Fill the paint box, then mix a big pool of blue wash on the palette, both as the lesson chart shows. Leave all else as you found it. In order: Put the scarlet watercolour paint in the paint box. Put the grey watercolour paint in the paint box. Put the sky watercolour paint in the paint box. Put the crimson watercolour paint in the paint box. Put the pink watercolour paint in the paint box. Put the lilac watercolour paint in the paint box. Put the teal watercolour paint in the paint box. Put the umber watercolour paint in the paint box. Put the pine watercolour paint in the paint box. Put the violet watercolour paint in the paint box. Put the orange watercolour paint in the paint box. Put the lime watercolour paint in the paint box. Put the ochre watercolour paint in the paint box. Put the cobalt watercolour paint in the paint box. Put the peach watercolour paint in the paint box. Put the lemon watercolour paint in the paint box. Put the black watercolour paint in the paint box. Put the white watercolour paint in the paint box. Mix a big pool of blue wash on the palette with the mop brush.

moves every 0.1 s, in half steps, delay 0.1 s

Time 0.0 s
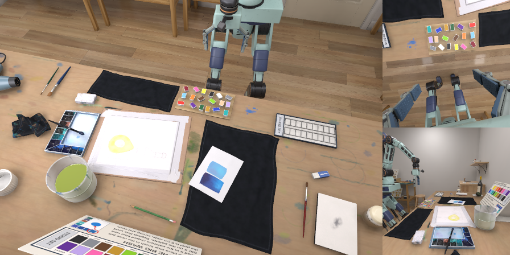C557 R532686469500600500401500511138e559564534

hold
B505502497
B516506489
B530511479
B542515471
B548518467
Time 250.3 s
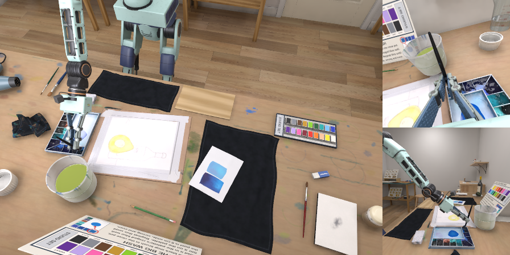C557 R385716373487562422401500516008e400608487

R498498483
R498498496
R502500513
R504500521
R502500517
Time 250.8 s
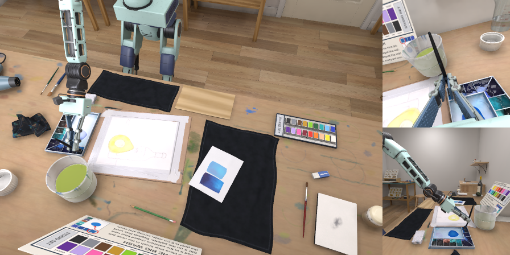C557 R385716373487561422401500516008e400609487

R499502503
R498500487
R499500480
R498500483
R498500496
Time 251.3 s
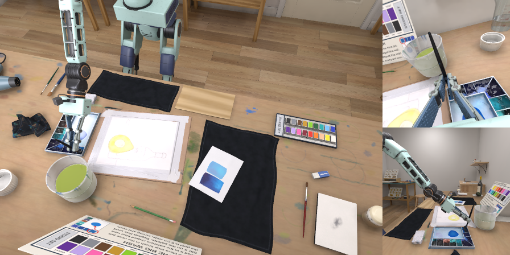C557 R384716371487562422401500516008e400609486

R502500513
R504500521
R503498519
R501488511
R499478503
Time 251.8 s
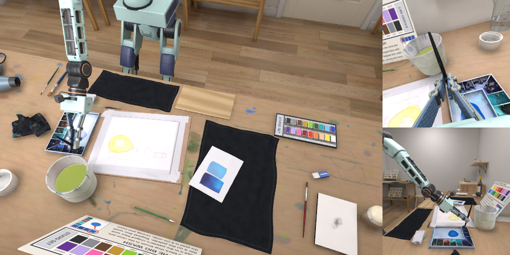C557 R385715375487561422401500516008e400608487

R500478509
R497484521e493478517
R493494535e481482521
R489504544e475486522
R488520556e471490522
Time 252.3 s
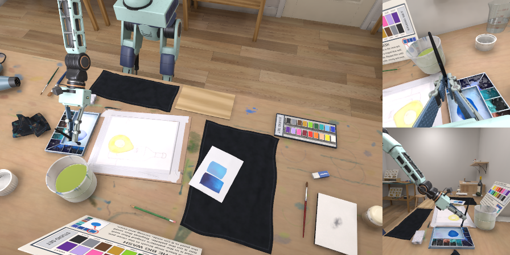C557 R384711380487561422401500516008e398602491

R490528564e470494520
R487524558e470498520
R481516543e472498521
R467508523e471504517
R459502503e471510513
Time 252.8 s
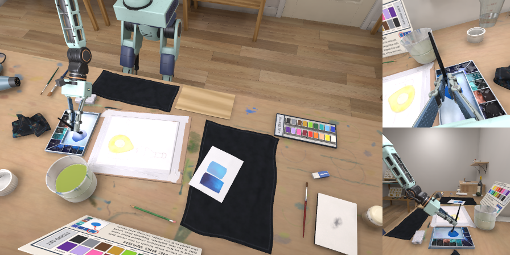C557 R379717395487561422401500516008e391600497

R465502480e480516501
R481500463e495520489
R509500460e514514479
R529500469e530504476
R539500494e534492483
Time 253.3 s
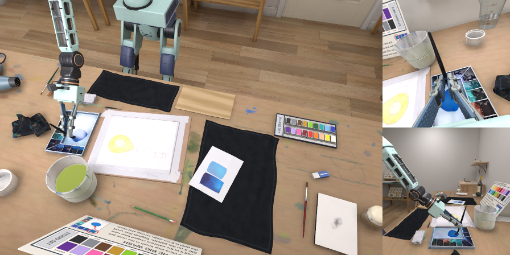C557 R375717388488562422401500516008e387604496

R539500516e527484495
R520500535e509482509
R500500540e491484518
R476500532e475492522
R461500515500500500500e467502519
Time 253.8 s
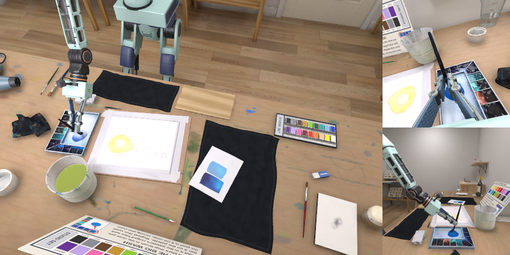C557 R380717394487562422401500516008e392601496

R462500488e472514507
R472500467
R496500462
R520500465
R534500483
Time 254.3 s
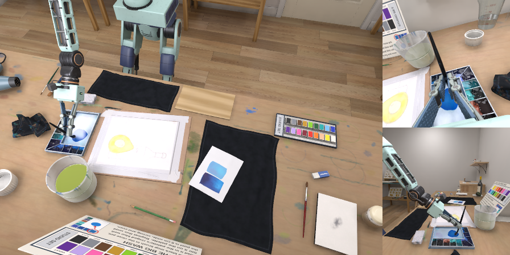C557 R374717388487562422401500516008e387604497

R541500502
R526500507
hold
hold
R500500500
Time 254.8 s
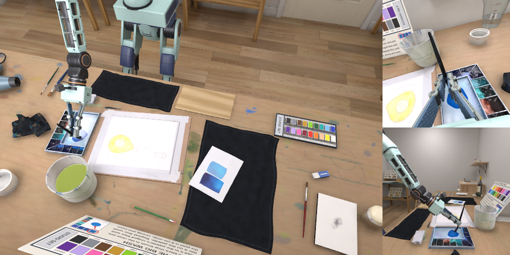C557 R381717388487561422401500516008e393603494

hold
hold
hold
R504500521
R502500539
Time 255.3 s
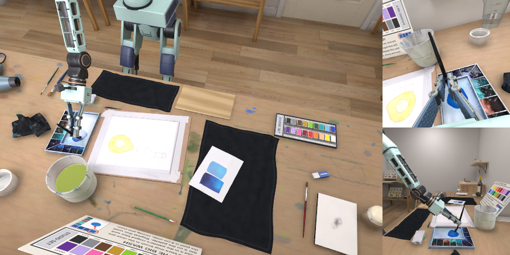C557 R381717388487561422401500516008e393603494

R486498539
R469500522
R460500500
R465500480
R486500462
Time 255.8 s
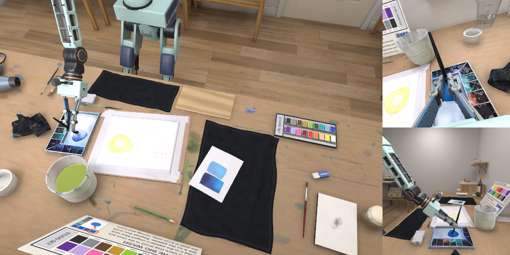C557 R376717395487561422401500516008e388601498

R509500460
R529500472
R541500493
R536500518
R522498534
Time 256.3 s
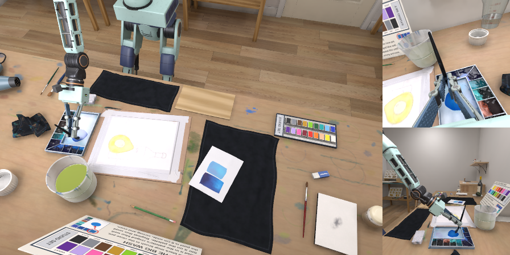C557 R380717388487561422401500516008e392603494

R497500539
R474502533
R461500511
R461500489
R475500468
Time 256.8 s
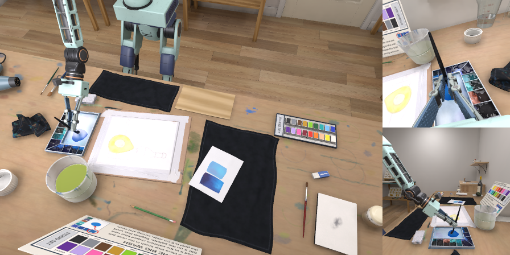C557 R376717395487561422401500516008e389601498

R495500460
R521502467
R537500481
R539500507
R533496526
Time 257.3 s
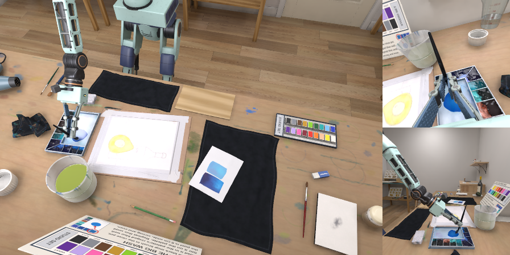C557 R379717387487562422401500516008e391604494

R517484521
R505468506
R499452498503504496500
R497446499505508493500
R494464496509516487500
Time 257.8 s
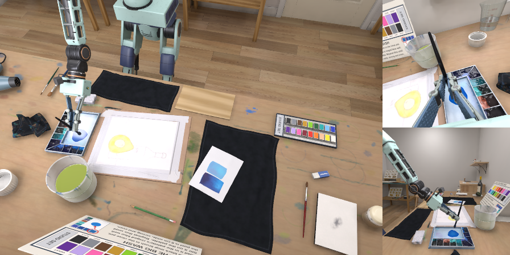C557 R382709391486562423402501519008e396597497

R487486493512522478500
R485498492512526476500
R484500495512526478500
R486502498512526478500
R486502498513526478500
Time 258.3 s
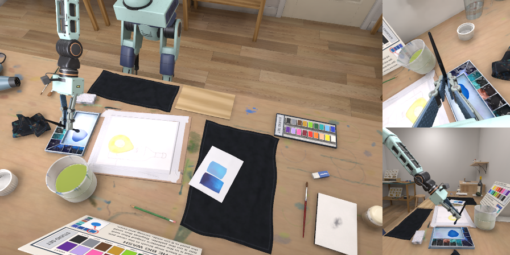C557 R378706389484573434410517540008e403593497

R484502499513526478500
R486504498512526478500
R487506500512524478500
R485506501512524478500
R486506503512526478500
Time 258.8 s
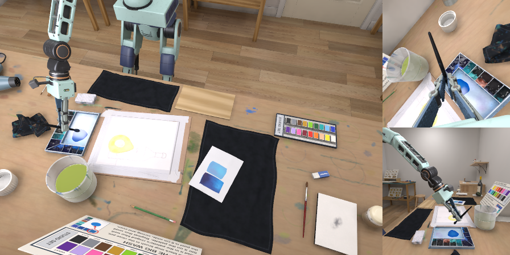C557 R374707389487584447428529563008e409595492

R487508502512526478500
R488508504512526478500
R488510506513526478500
R489510505513524478500
R492510506512524478500
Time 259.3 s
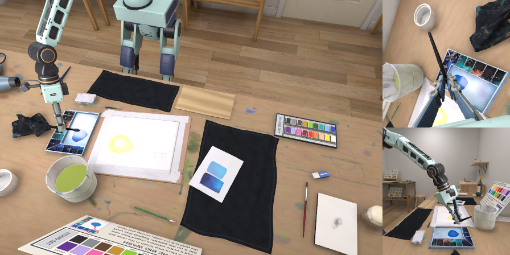C557 R371709390494591460453533582008e410602487

R490510507512526478500
R491510509511526477500
R491512509511524477500
R492512511511524477500
R494512510513524478500
